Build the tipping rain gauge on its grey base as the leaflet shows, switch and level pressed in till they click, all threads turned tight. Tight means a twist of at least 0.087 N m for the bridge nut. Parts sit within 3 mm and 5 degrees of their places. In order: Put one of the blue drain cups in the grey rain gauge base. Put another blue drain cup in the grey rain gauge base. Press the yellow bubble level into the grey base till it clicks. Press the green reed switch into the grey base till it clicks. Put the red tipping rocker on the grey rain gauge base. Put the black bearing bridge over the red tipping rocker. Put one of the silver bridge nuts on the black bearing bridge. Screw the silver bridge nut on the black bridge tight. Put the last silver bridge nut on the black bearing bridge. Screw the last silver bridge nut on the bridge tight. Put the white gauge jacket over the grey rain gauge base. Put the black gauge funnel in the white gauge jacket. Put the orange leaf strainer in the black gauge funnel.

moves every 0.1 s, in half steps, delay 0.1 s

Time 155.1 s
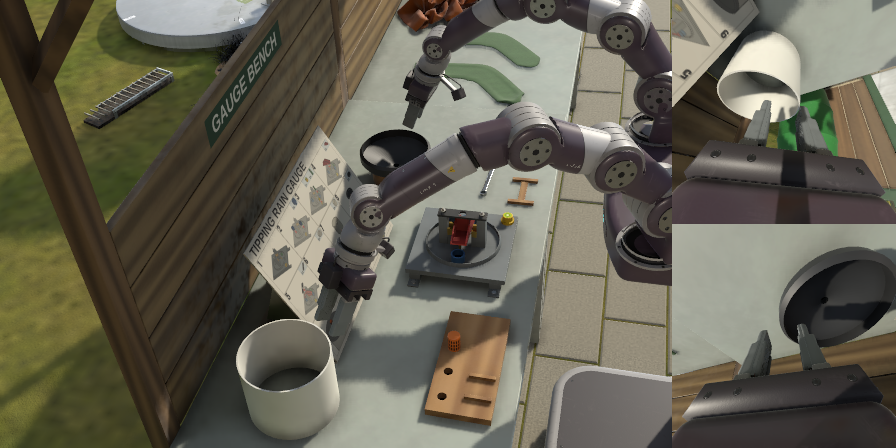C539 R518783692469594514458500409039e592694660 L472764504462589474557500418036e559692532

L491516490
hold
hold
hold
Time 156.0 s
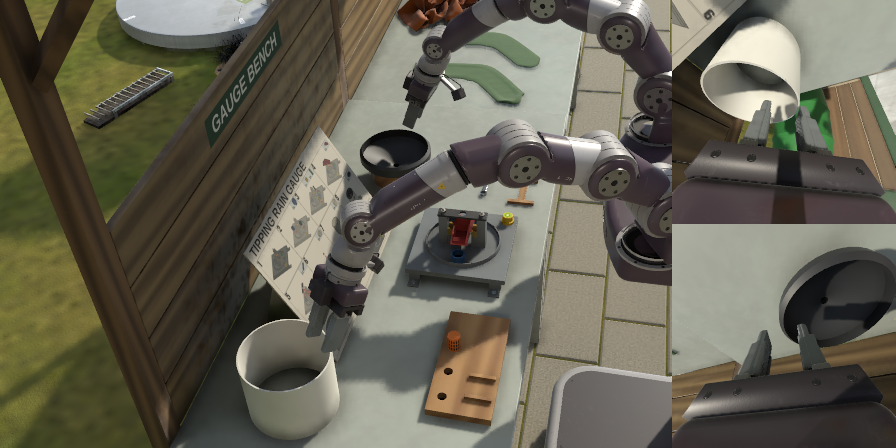C539 R518783692469594514458500409039e592694660 L469768501462588472559500420036e556697531

L502496501
B500506500
B500518500
B499529499
B499530499
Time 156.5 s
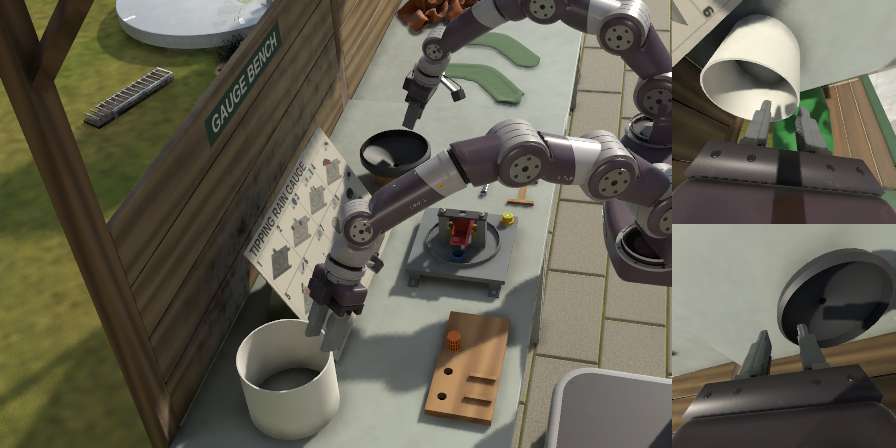C539 R518783691469594514458499409039e591694657 L468767500462588472559500420036e555697528

B499519500
hold
hold
hold
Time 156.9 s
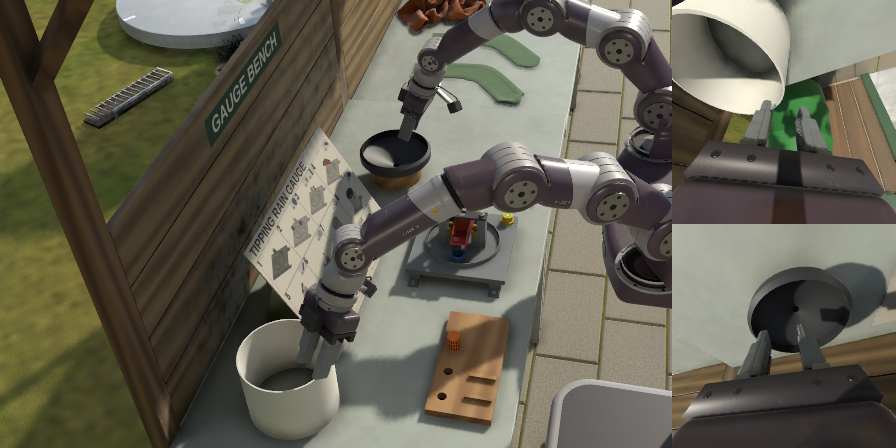C539 R515782678469594515458501409039e589694648 L465769488462589473559501419036e553697520

hold
hold
hold
hold
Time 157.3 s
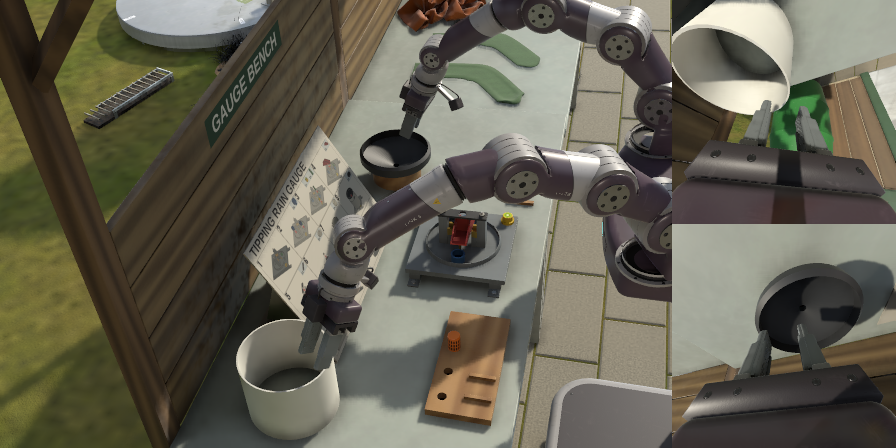C539 R516783681469594514458500409039e589694649 L466768490462588472559500419036e553697520

hold
hold
hold
hold
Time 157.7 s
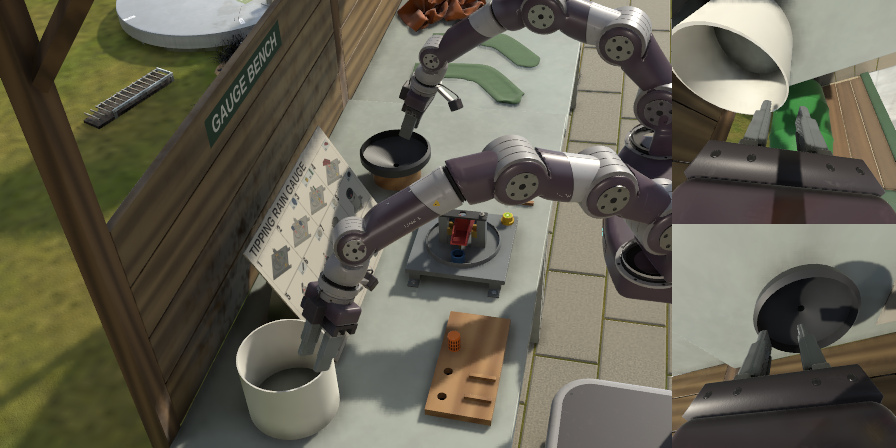C539 R516783681469594514458500409039e589694649 L466768490462588472559500419036e553697520

hold
hold
hold
L501508498
L499520496
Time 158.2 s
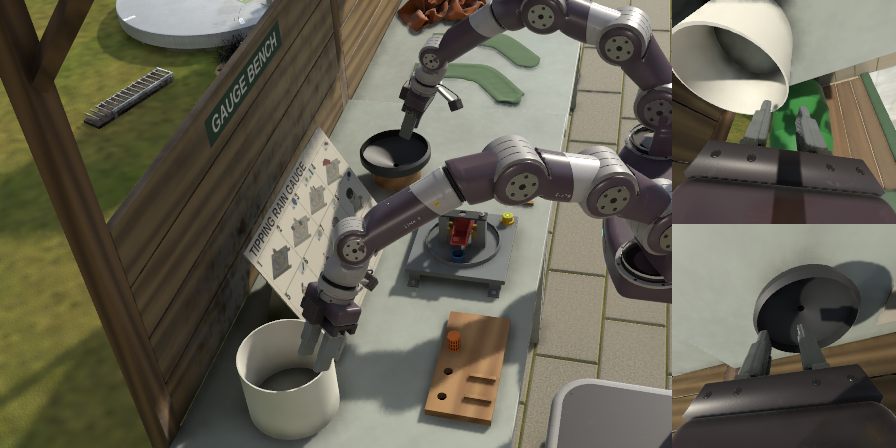C539 R516783681469594514458500409039e589694649 L466768490462588472559500419036e553697520

L496536493
L493546489
L491542488
L489536488
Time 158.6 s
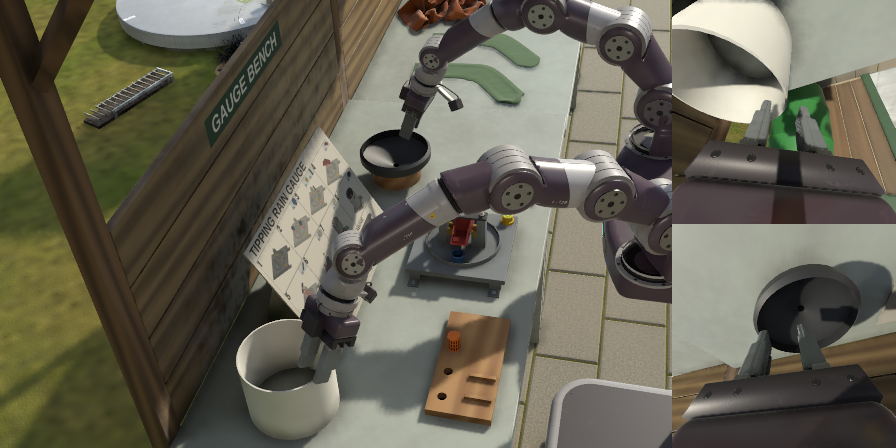C539 R516783681469594514458500409039e589694649 L464775488462588472559500419036e551702519

L488530491
L490528492500500500500
L492522494
L497514495
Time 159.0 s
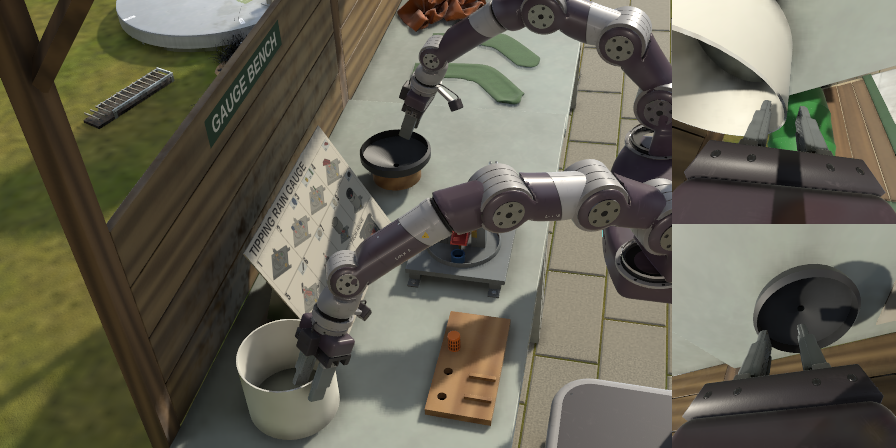C539 R516783681469594514458500409039e589694649 L461783486462588472559500420036e548709517

L500504498
hold
hold
L502496501500500500464
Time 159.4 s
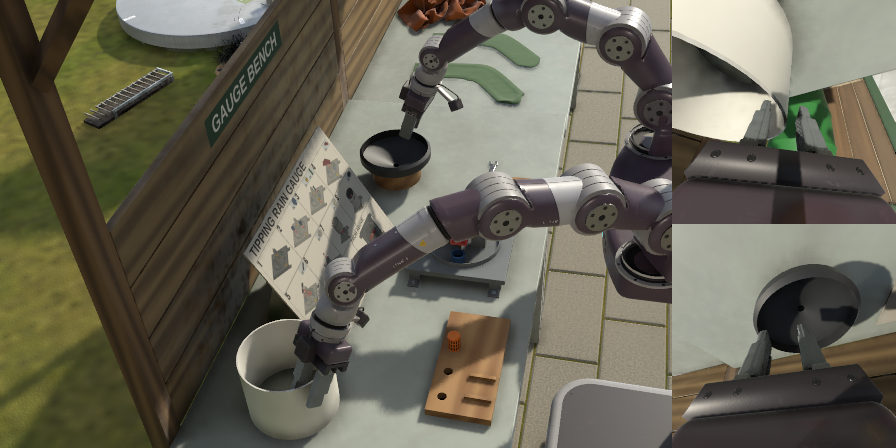C539 R516783681469594514458500409039e589694649 L461785485462588472559500419036e547712517

hold
hold
hold
L504496499
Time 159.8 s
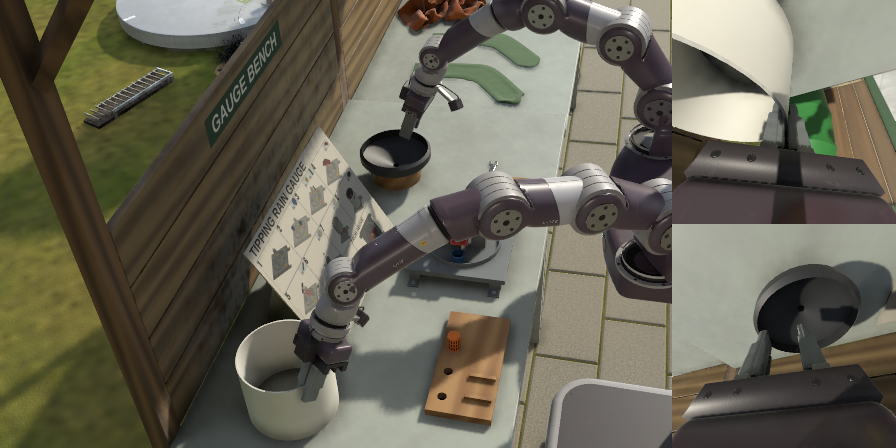C539 R516783681469594514458500409039e589694649 L460785485462588473559501419008e547712517

L506484499
L510468500
L523440501500504500500
L537416502500508502500
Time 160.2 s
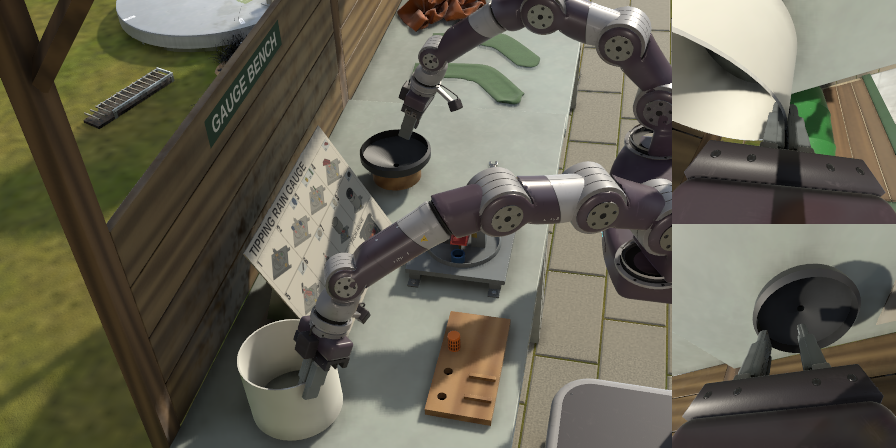C539 R515783681469594514458500409039e589694649 L462781485463589472559499419008e547710517

L555402506502510501500
L565398514502512501500
L568400527502514501500
L571408541502514501500
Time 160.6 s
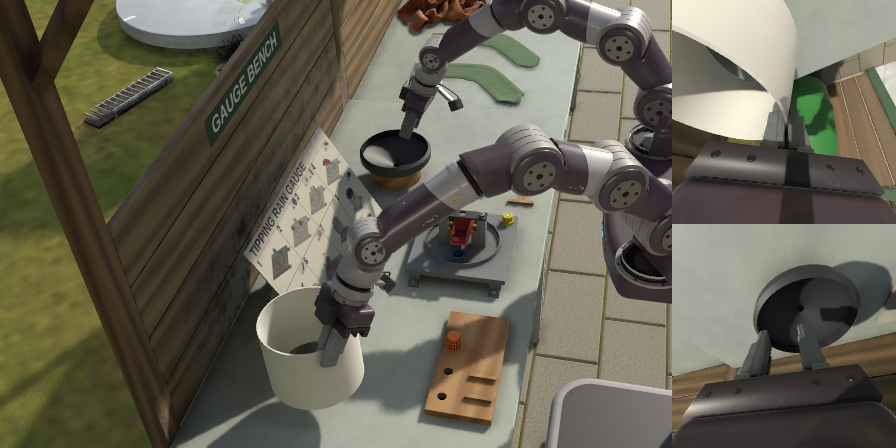C539 R516783681469594514458500409039e589694649 L473761487459588476551501414008e559691518

L576418552502514501500
L578428562502516500500
L578440572504518499500
L578450580504518501500
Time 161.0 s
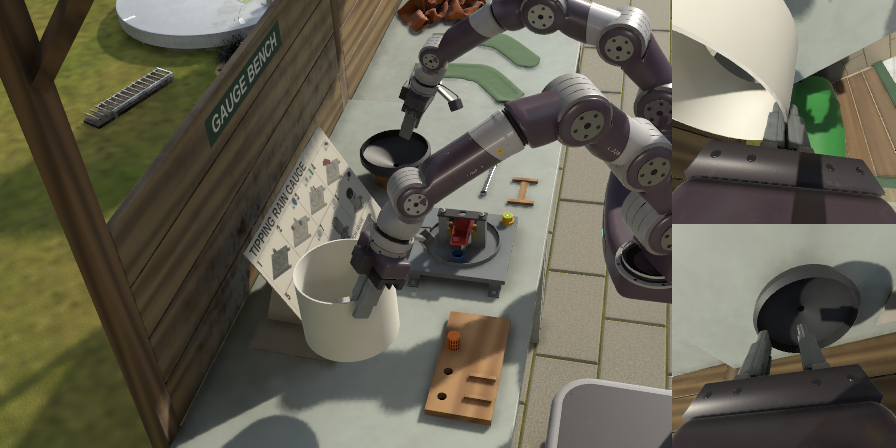C539 R516783681469594514458500409039e589694649 L489745499456588482540501409008e576674523

L578460587504518501500
L577470591504518499500
L576480595504518499500
L572488598504518499500
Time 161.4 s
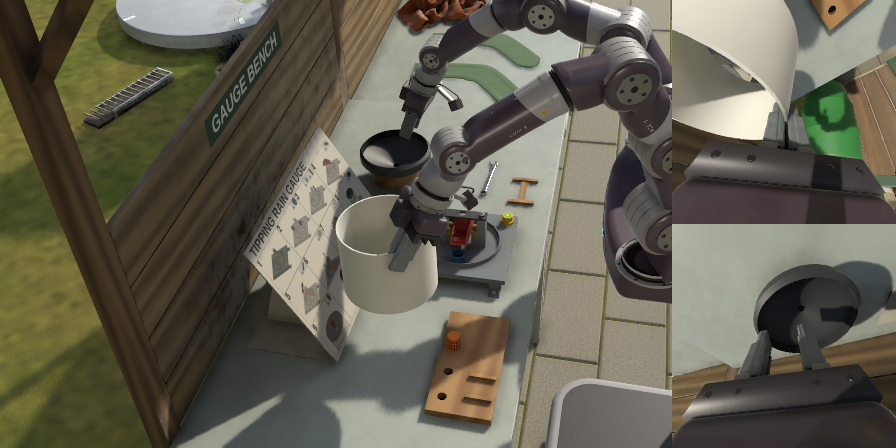C539 R516783681469594514458500409039e589694649 L505738517454588489528503404008e595665530

L569494601504520499500
L567502603504520499500
L565510604504518501500e549490507
L563516604504516501500
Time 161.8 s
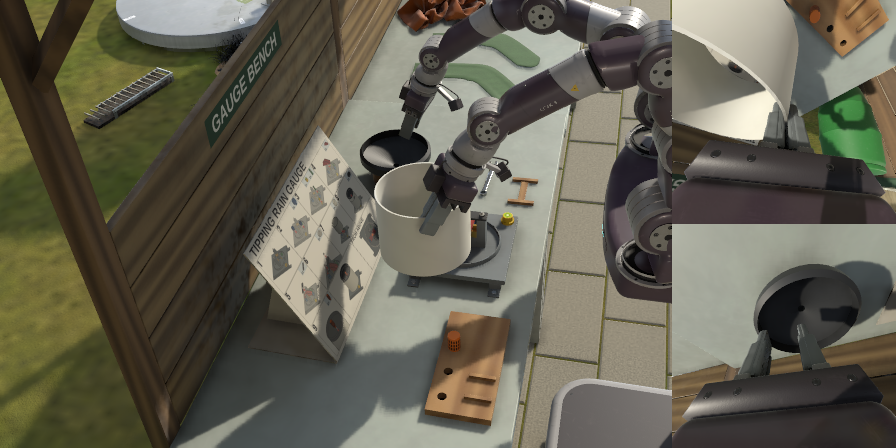C539 R516783681469594514458500409039e589694649 L519738539453588496514503401008e609662534

L559522605506516499500
L556528606506516499500
L549536604504516499500
L544546601504514499500
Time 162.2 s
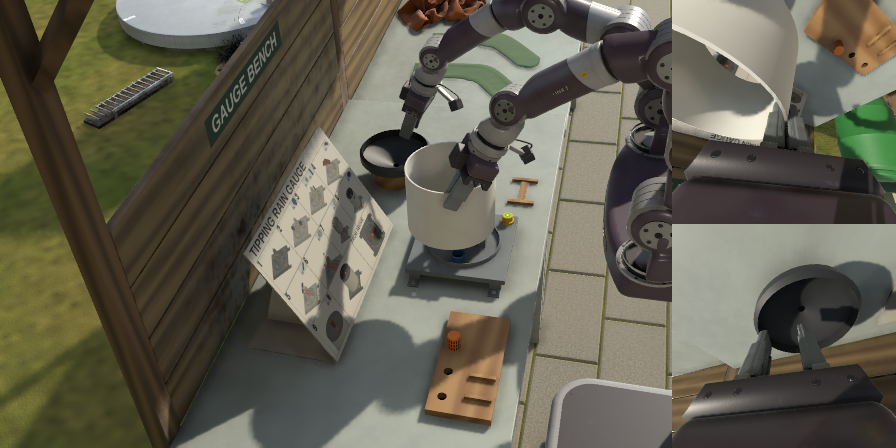C539 R516783681469594514458500409039e589694649 L531744561452588502504504400008e615661535

L533552591504510499500
L524556577503506497500
L510558551
L500558527504502499500
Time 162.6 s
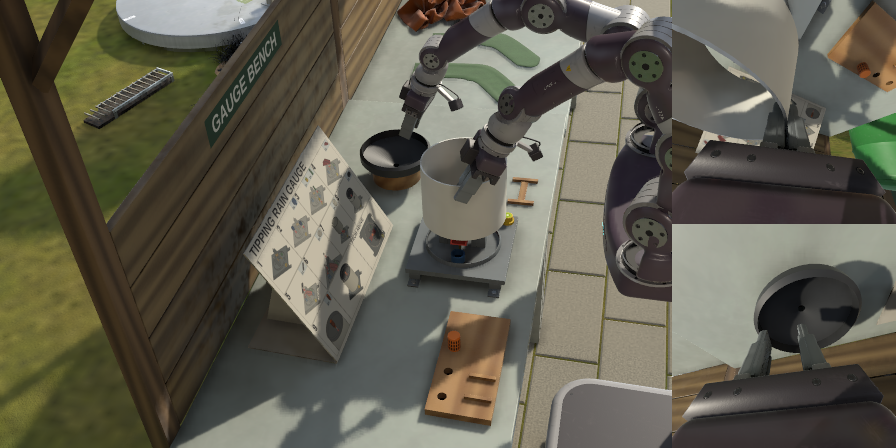C539 R516783681469594514458500409039e589694649 L537756578453588504498504400008e610663541

L500558510
L503554503504502499500
L506540499
L504524499
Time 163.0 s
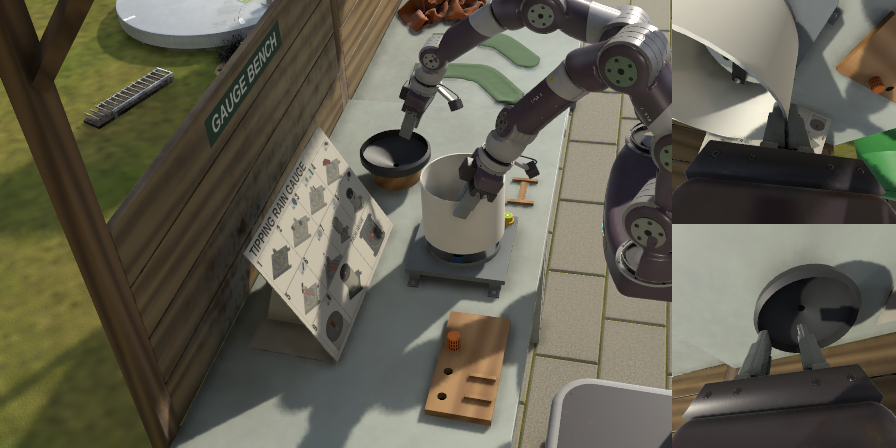C539 R516783681469594514458500409039e589694649 L536768581454588506497505400008e603668546

L504510499
hold
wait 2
L502498500
hold
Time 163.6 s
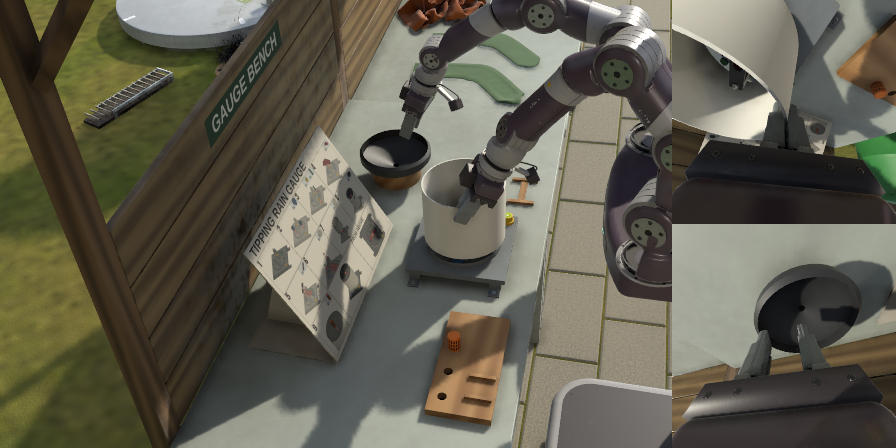C539 R516783681469594514458500409039e589694649 L536770581454588506497505400008e602670547

hold
L502496500504500499500
hold
hold
L504498499
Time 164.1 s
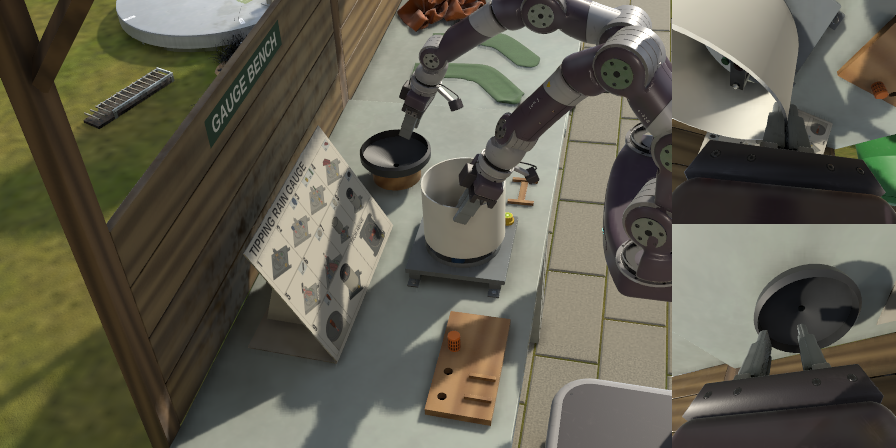C539 R516783681469594514458500409039e589694649 L536770581454589507497506400008e602670547

hold
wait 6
L501498498
L501498496
hold
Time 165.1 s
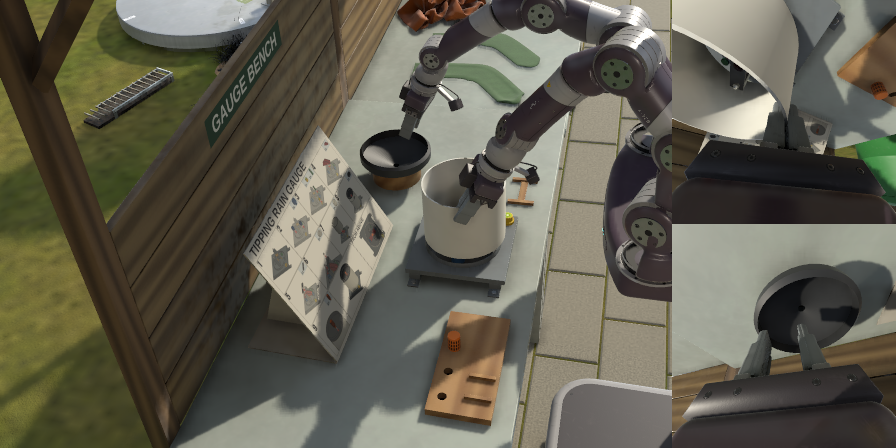C539 R516783681469594514458500409039e589694649 L536770581454589507497506400008e602670547

hold
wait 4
Re504508499 L501506498503500503500
L500514498
L501516498e495514505
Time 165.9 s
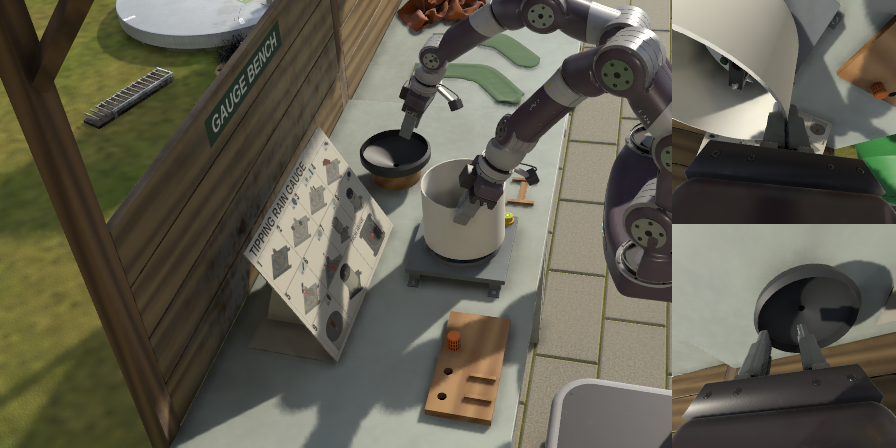C539 R516783681469594514458500409039e589695649 L536771580453588507497506400008e602671547

L502516500e488506511
L504518499e488508509
L502512500e492506508
L504510501e492506508
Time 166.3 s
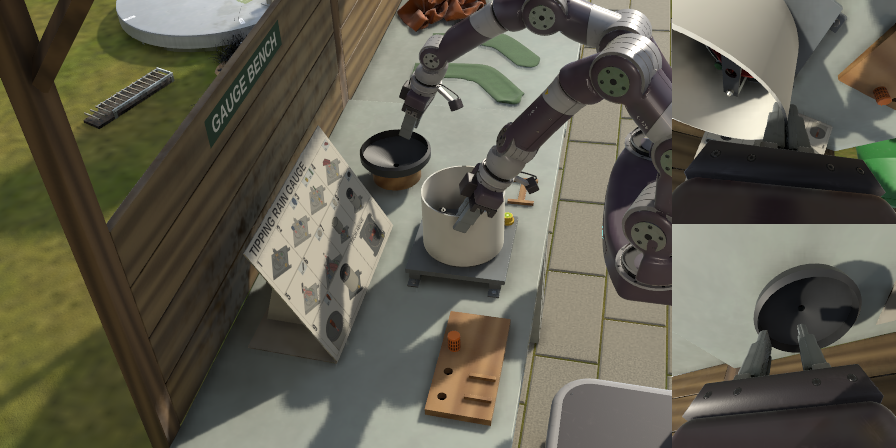C539 R516783681469594514458500409039e589695649 L535776580453588507497506400008e600673548

L504508501e492504508
hold
L502500500
hold
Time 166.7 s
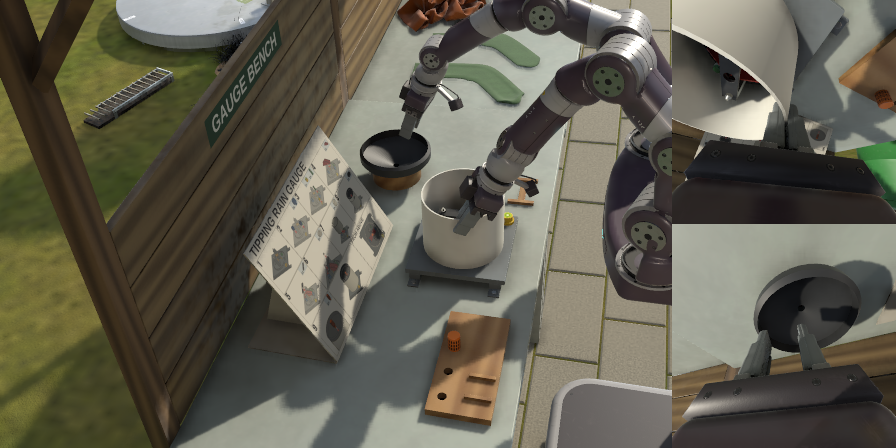C539 R516783681469594514458500409039e589695649 L535777580453588507497506400008e599674549

hold
L502502500500500502528
hold
hold
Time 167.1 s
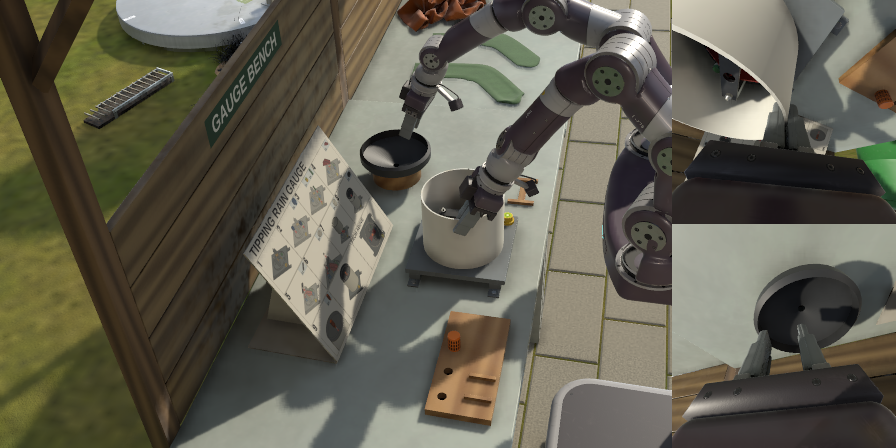C539 R516783681469594514458500409039e589695649 L536778580453588507497506400019e599674549

hold
L506490499
L512480497
L519468495
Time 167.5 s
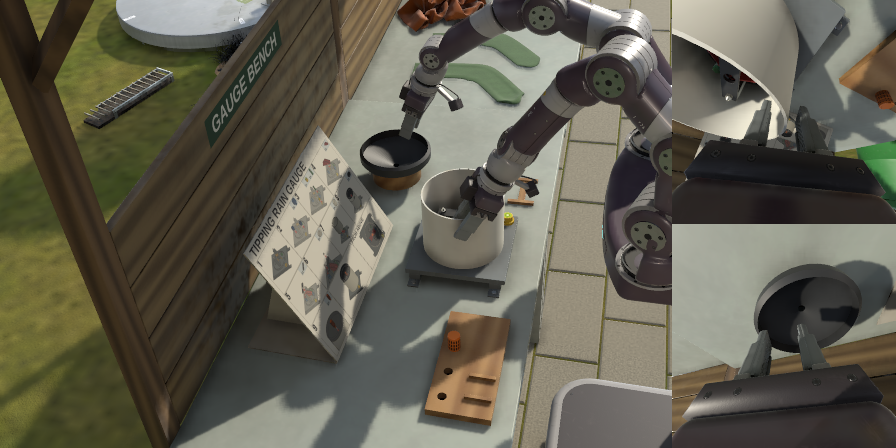C539 R516783681469594514458500409039e589695649 L536777580452587507497507400036e600674549

L525456494
L525450486500502498500
L524452470500506498500
L516464445497510497500
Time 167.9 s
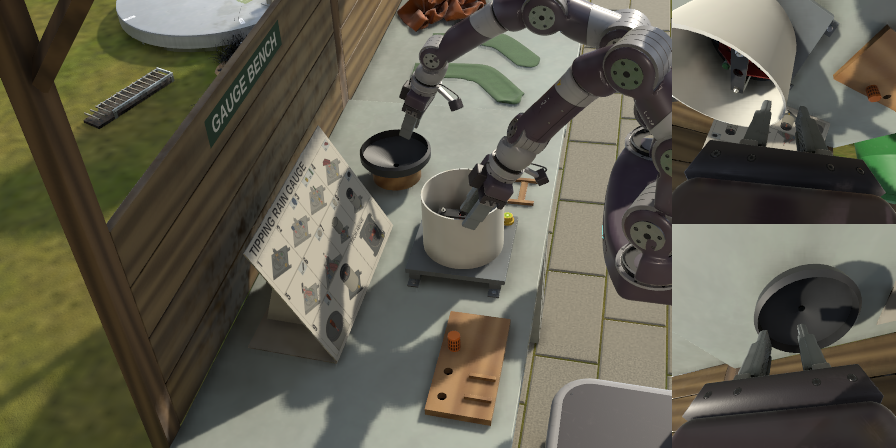C539 R516783681469594514458500409039e589695649 L540769579452588508497507400036e606668544

L506480421497514495500
L499496408496516493500
L494506413496516493500
L490510420495514495500
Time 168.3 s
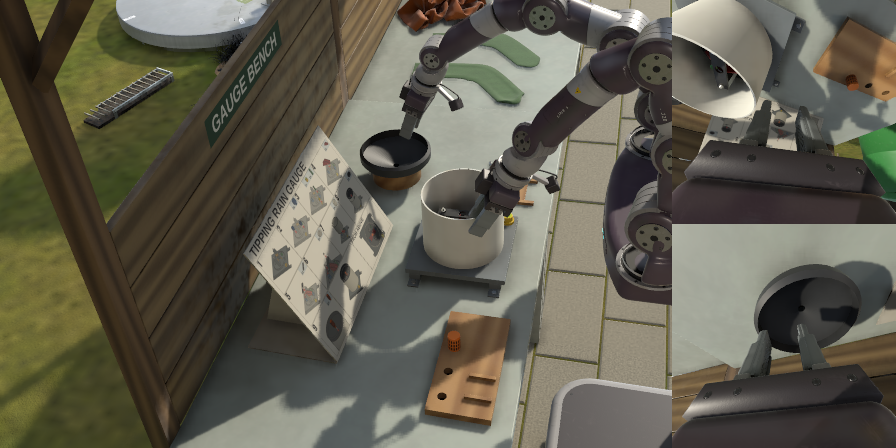C539 R516783681469594514458500409039e589695649 L542764564457589511487506401036e611662538

L488514423493514496500
L486522415495518495500
L485528407494520493500
L481538402492522494500
